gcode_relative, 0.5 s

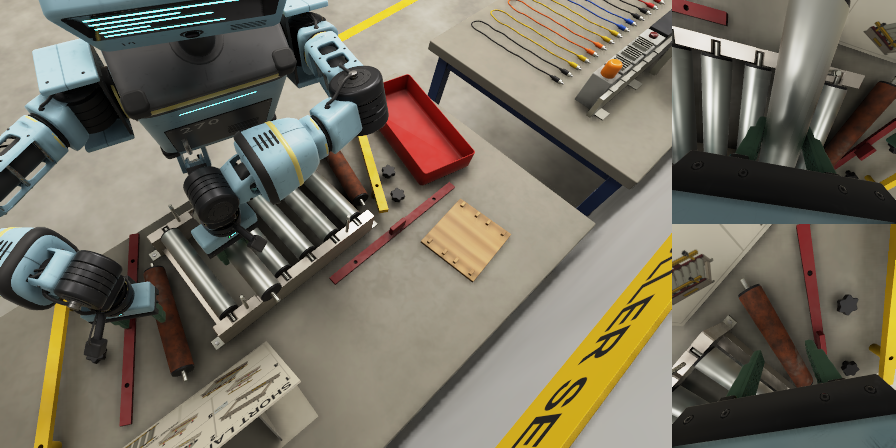R 501 -296 929, 0 -1 -100, -26 -97 1, 58. L 454 -83 959, 0 0 -100, 26 -97 0, 47. Base. Camera 854 -72 1716, -43 24 -87, 44 90 3

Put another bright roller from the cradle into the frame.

T2 G91 G1 X-46.9 Y-23.2 Z-40.4 A0.0 B0.0 C0.0 S36.8
